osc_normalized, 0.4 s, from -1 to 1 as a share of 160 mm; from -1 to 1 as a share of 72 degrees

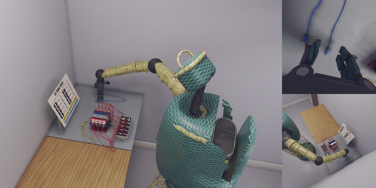R 862 -550 71, 3 2 -100, -50 86 0, 59. Base. Camera 56 934 1534, 21 -73 -65, -94 -34 8

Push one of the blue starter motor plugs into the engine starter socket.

[0.039, 0.000, -0.127, 0.001, 0.011, -0.028, -0.05, 0.000, 0.000, 0.000]
